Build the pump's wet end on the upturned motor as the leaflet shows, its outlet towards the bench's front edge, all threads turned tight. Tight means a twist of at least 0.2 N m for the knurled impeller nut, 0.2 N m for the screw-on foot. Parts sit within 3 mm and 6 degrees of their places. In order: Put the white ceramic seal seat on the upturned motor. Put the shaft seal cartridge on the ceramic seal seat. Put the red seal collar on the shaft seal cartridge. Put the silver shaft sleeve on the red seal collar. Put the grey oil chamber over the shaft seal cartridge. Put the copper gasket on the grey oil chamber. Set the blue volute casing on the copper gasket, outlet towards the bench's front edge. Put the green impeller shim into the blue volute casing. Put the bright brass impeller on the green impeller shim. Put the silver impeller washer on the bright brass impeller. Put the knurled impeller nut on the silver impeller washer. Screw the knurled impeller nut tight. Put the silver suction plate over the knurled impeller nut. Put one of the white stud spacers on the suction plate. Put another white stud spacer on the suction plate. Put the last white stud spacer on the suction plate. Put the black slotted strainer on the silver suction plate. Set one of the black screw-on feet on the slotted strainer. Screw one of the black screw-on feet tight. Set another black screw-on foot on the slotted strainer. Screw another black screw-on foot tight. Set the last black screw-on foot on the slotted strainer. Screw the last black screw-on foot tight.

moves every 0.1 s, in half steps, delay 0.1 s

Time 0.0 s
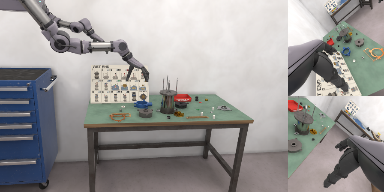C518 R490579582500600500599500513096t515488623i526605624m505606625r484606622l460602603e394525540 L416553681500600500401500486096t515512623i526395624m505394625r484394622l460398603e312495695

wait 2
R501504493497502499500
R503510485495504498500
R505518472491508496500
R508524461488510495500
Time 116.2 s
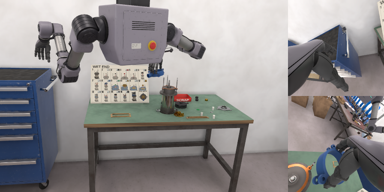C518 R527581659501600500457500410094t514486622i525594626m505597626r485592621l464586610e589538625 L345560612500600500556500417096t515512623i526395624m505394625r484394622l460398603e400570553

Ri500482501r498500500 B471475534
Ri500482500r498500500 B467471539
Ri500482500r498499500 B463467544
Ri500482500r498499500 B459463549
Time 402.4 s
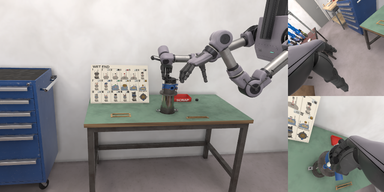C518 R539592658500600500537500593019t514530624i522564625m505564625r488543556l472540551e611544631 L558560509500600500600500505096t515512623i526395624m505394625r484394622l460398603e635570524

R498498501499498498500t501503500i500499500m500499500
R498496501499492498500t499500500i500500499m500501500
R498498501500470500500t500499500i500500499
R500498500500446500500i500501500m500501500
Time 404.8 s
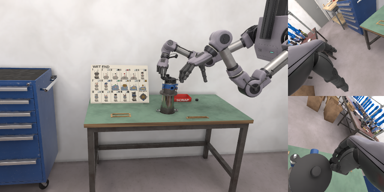C518 R540591659499600500465500406020t514530624i522566625m505564625r489540564l473538558e620556664 L558560509500600500600500505096t515512623i526395624m505394625r484394622l460398603e635570524

R501500497500604500500t502508498i500498499m500496498r500500497l500500498
R501500497500606500500t502508498i500496499m500495498l500500498
R500500496498604501500t501509498r500500497l500500498
R498500496498604501500m500494498r500501497l500501498
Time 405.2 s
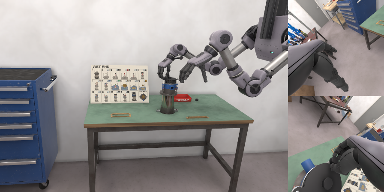C518 R540591659500600500412500452020t515530624i522566625m505564625r489540561l473538555e633571661 L558560509500600500600500505096t515512623i526395624m505394625r484394622l460398603e635570524

R498500496500608500500t502510497l500501498
R496500497502606499500r500501498l500501498
R496500497502606499500
R497500499503606501500r500501498l500501498
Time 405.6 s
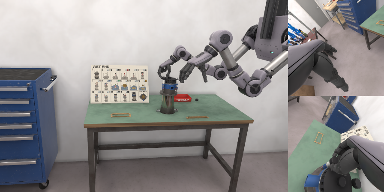C518 R540591658500600499403501525019t515530624i522565625m505563625r488541558l473539552e636577646 L558560509500600500600500505096t515512623i526395624m505394625r484394622l460398603e635570524

R497500499503606501500
R496500497502604499500
R495500498502604499500
R496500500502604499500
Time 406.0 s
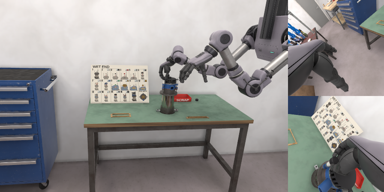C518 R540592658500600499445501584019t514530624i522565625m505563625r488542556l472540551e631572633 L558560509500600500600500505096t515512623i526395624m505394625r484394622l460398603e635570524

R496500500502606499500
R496500500502600499500
R496498502502586499500
R496498502502566499500
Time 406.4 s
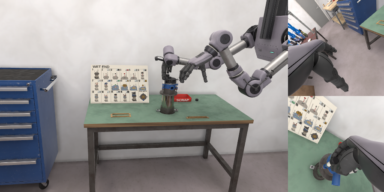C518 R539592658500600500514500599019t513530624i522565625m505564625r488542556l472540551e618556630 L558560509500600500600500505096t515512623i526395624m505394625r484394622l460398603e635570524

R498498501500540500500
hold
Rt505511498r500501500
hold
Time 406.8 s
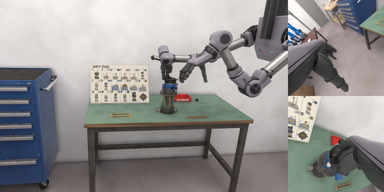C518 R539592658500600500537500593019t513530624i522565625m505564625r488542556l472540551e611544631 L558560509500600500600500505096t515512623i526395624m505394625r484394622l460398603e635570524

Rt503508499i500498500m500496499
R497500504499498498500t500503499i500499500m500499500
R496500502499492498500t499499500i500500499m500501500r500499500
R496500502500474500500i500501500
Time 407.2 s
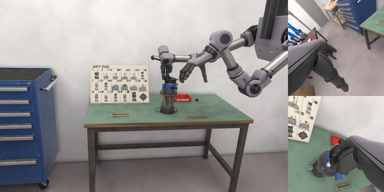C518 R539592658500600499536500593020t514529624i522565625m505564625r488543556l472540551e611544631 L558560509500600500600500505096t515512623i526395624m505394625r484394622l460398603e635570524

R500500500500452500500t500499500m500501500
R502500499500424500500i500502500
R502500499500404500500t500499499i500501500m500501500
R503502501503394501500i500500499
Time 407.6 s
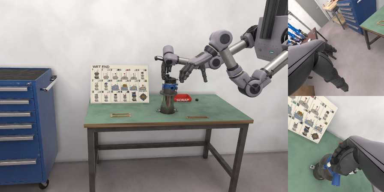C518 R539591658500600499496501600024t513528624i522567625m505566625r488542556l472540551e618556630 L558560509500600500600500505096t515512623i526395624m505394625r484394622l460398603e635570524

R503502501501392502500i500499500
R503500501501394502500
R500498500500394500500
R500500500500392500500
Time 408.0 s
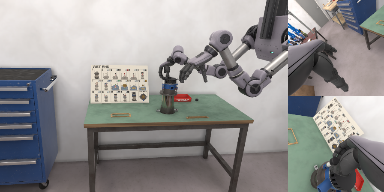C518 R539591658500600500429500570024t513527623i522566625m505567625r488542556l472540551e631572633 L558560509500600500600500505096t515512623i526395624m505394625r484394622l460398603e635570524

R501500502498390501500t501499501i500501501m500501500r500499503l500499503
R501500502498394501500
R501500502498394501500i500501500r500499504l500499504
R500500500497392499500i500501500m500501500r500499505l500499504
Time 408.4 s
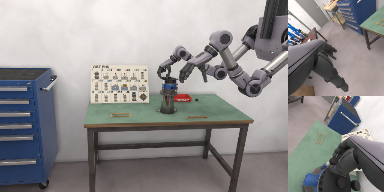C518 R540592658500600501400500501026t514526624i522567626m505567625r488541559l473539553e636577646 L558560509500600500600500505096t515512623i526395624m505394625r484394622l460398603e635570524

R501498502497392499500r500499505l500499504
R499498503497394499500t501499500r500500505l500499504
R499500503497392499500r500500503
R499498503496394497500
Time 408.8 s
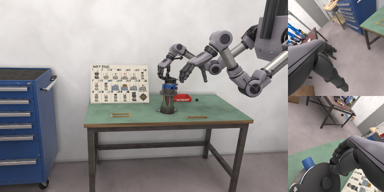C518 R540592659499600502428501431027t515526624i522568625m505568625r489540565l473538558e632570662 L558560509500600500600500505096t515512623i526395624m505394625r484394622l460398603e635570524

R499498503496396497500t500502500i500498500m500498500r500500501l500500501
R498496501497410499500t500505500i500495500m500495500
R500498500499432498500t500505500
R502500499499464498500t500505500i500499500m500495500
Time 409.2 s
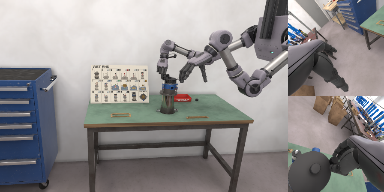C518 R539592659499600500486500401023t515528624i522566626m505565625r489540566l473538559e618553663 L558560509500600500600500505096t515512623i526395624m505394625r484394622l460398603e635570524

R503498501500492500500t500500499i500498500m500499500
R503500501500524500500t501517495i499490497m500493497r500500499l500500499
R503502501502548499500t503531487i498482494m500485493r500500497l500500497
R501502502502574499500t506541479i498477490m500480489
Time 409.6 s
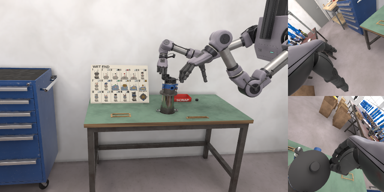C518 R540592659500600500481500402018t514531624i522564626m505563625r489540565l473538558e618553663 L558560509500600500600500505096t515512623i526395624m505394625r484394622l460398603e635570524

R500500500500592500500t507541478i498477490m500479488r500500497
R502500499498600501500t507540479m500479489r500500497l500500498
R499500498498604501500t508540479l500500498
R499500498500604500500r500500497l500500498
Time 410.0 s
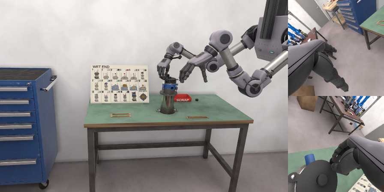C518 R540592659500600500423500436017t512532623i522564625m505563625r489540561l473538555e631570663 L558560509500600500600500505096t515512623i526395624m505394625r484394622l460398603e635570524

R499500498500604500500r500501497l500500498
R497500499502602499500
R497500499502604499500r500501497l500501498
R497500499502602499500
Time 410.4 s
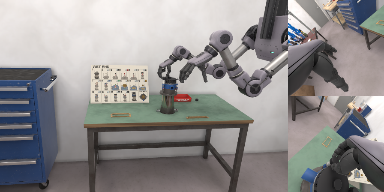C518 R540592658500600499400500495017t512532624i522564625m505563625r488541558l473538554e636576653 L558560509500600500600500505096t515512623i526395624m505394625r484394622l460398603e635570524

R497500499502604499500t511540478r500501498l500501498
R496500502502604499500
R496500502504600498500
R499498503504584500500t514541478i498479492r500501500l500501499
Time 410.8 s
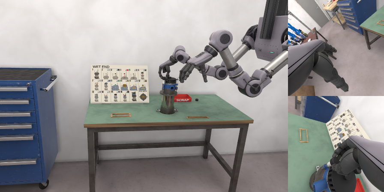C518 R539592658500600499423501563017t510531623i522562625m505563625r488542556l473539552e634575637 L558560509500600500600500505096t515512623i526395624m505394625r484394622l460398603e635570524

R499498503503564501500
R501498502500538500500
Rt516541478l500501500
hold
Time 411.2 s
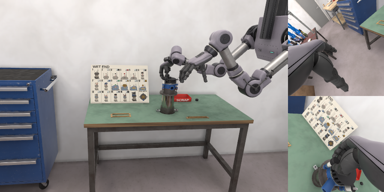C518 R539592658500600500452500588016t509531623i522562625m505563625r488543556l472540551e629569631 L558560509500600500600500505096t515512623i526395624m505394625r484394622l460398603e635570524

R501498502t517542477m500478488
R501498502500506500500
R501498502500530500500
R499498503500552500500
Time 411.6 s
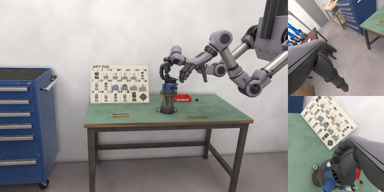C518 R539592658500600500458500591016t510531623i522562625m505563625r488543556l472540551e627568631 L558560509500600500600500505096t515512623i526395624m505394625r484394622l460398603e635570524

R499498503502544499500t517542477i498479491
hold
hold
hold
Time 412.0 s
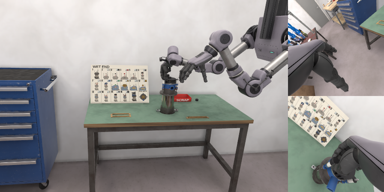C518 R539592658500600501476499597017t512531624i522562625m505563625r488543556l472540551e624564630 L558560509500600500600500505096t515512623i526395624m505394625r484394622l460398603e635570524

R501498502500532500500
R499498503500556500500t517543476m500479489
R499498503500546500500
R501498502
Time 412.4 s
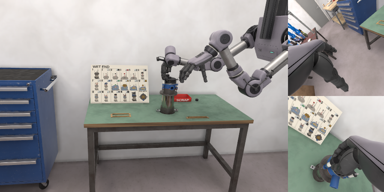C518 R539592658500600500498500600017t512531624i522562625m505563625r488543556l472540551e621560630 L558560509500600500600500505096t515512623i526395624m505394625r484394622l460398603e635570524

Rt511542477
R504498495499502498500t493524486i498480491m500479489
Rt491512493m500484492
Rt492513493
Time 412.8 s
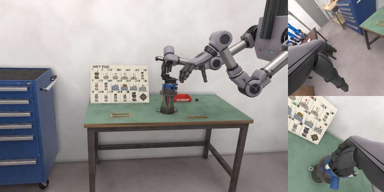C518 R539592660500600501503499600000t530558613i521557623m505555622r488543556l472540551e619557631 L558560510500600500600500505096t515512623i526395624m505394625r484394622l460398603e635570525

R498500488i498480492m500484492
Rt491508497i499485494m500489494r500499501l500499501
Rt488490505i500498499m500501499r500498505l500499504
Rt486472509i501510501m500512502r500498508l501497506
Rt486467509i501513502m500515502r500500507l501498506
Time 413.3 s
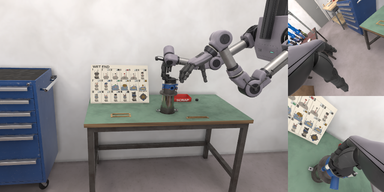C518 R539591660500600501504499600000t529556615i521557624m505555623r488542558l472539552e619557631 L558560510500600500600500505096t515512623i526395624m505394625r484394622l460398603e635570524

Rt487468508m500514502r500499505l500499505
Rt489467507m500507501r500499503
Rt488466507i500501499m500501500
Rt486463507i500500499
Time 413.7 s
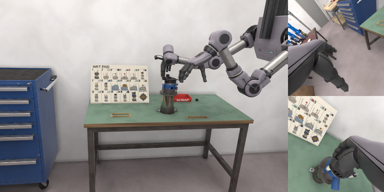C518 R538590661499600501504499600011t523545617i522569626m505571625r489540565l473538559e618556631 L558560510500600500600500505096t515512623i526395624m505394625r484394622l460398603e635570524

Rt485460507
Rt484460505m500499500
R514510479t484460504
R514498476t483459503
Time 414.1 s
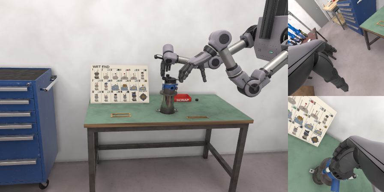C518 R537589662498600502504498600015t520539620i522569625m505570625r489540566l473538559e618556631 L557560510500600500600500505096t515512623i526395624m505394625r484394622l460398603e635570524

R513484482t488468500
R500458500t505509500
R495462503t510521501
Rt510522501
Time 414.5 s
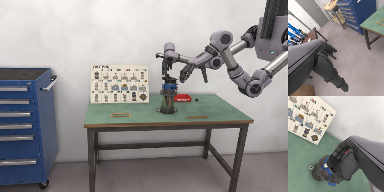C518 R539585658500600500503500600052t505502624i522569625m505569625r489540566l473538559e618556630 L558560509500600500600500505096t515512623i526395624m505394625r484394622l460398603e635570524

hold
hold
R519494526500490500500t501500500i500502500m500502500
R545488553500482500500t500498500i500503500m500503500
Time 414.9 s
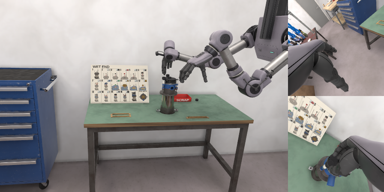C518 R539583658500600500503500600031t515523625i522569625m505569625r489540566l473538559e617555630 L558560509500600500600500505096t515512623i526395624m505394625r484394622l460398603e635570524

R567492573500476500500
R573500579500474500500
R574512581500476500500
R576520584500478500500
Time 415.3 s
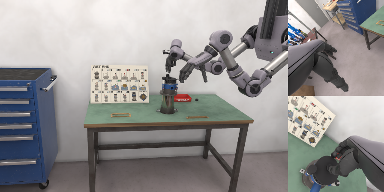C518 R550581671500600500487500599036t515522625i523572625m505572625r489540566l473538559e627568638 L558560509500600500600500505096t515512623i526395624m505394625r484394622l460398603e635570524

R575530580501480497500
R574538578501482497500
R572546573500488500500
R570554569500492500500
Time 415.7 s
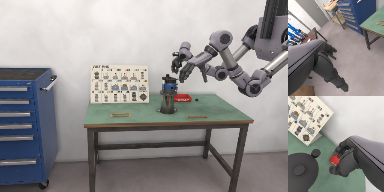C518 R566587688500600500473500596036t515521625i523572625m505572625r489540566l473538559e642580654 L558560509500600500600500505096t515512623i526395624m505394625r484394622l460398603e635570524

R570562566
R568564561
R568568558
R567572557500504500500
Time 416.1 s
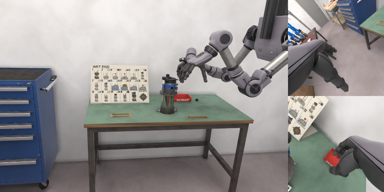C518 R580599702500600500469500595036t515521625i523572625m505572625r489540566l473538559e662585672 L558560509500600500600500505096t515512623i526395624m505394625r484394622l460398603e635570524

R569574556500506500500
R570574553500508500500
R570570553500508500500
R572570552500510500500
